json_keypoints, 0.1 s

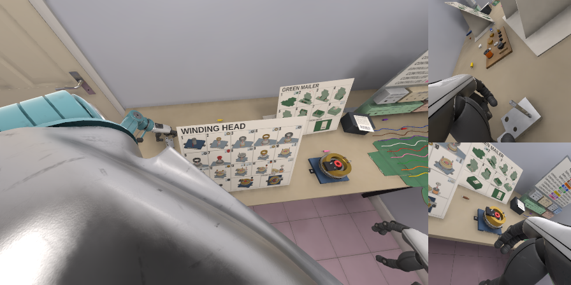R 339 -331 252, 0 0 -100, 98 17 0, 57, tips 15 10 124, 24 82 125, 7 83 125. L 262 538 32, 0 0 -100, -86 51 0, 33, tips 16 -14 109, 15 -80 111, 6 -44 74. Base. Head 39 58. Camera 76 43 730, 41 33 -85, 63 -78 0
{"right": {"points": [339.3, -331.5, 372.5, 301.6, -338.0, 252.4, 377.3, -324.6, 252.5], "thumb": [15.3, 10.5, 124.4], "index": [23.5, 82.2, 125.3], "middle": [6.6, 82.6, 125.4]}, "left": {"points": [261.8, 538.0, 151.7, 238.7, 551.6, 31.7, 284.5, 524.2, 31.6], "thumb": [15.6, -13.6, 109.2], "index": [15.3, -80.3, 110.6], "middle": [6.3, -43.6, 74.0]}, "base": [0.0, 0.0, 0.000], "head": [0.681, 1.017]}

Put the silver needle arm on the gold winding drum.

{"right": {"points": [339.1, -331.6, 372.5, 301.4, -338.1, 252.5, 377.0, -324.7, 252.6], "thumb": [15.2, 9.9, 124.4], "index": [23.5, 82.4, 125.3]}, "left": {"points": [262.0, 537.7, 136.7, 238.6, 551.6, 16.8, 284.6, 524.2, 16.6], "thumb": [15.4, -14.1, 109.3], "index": [15.5, -79.9, 110.8], "middle": [6.3, -43.7, 74.1]}, "base": [0.1, -0.2, 0.000]}
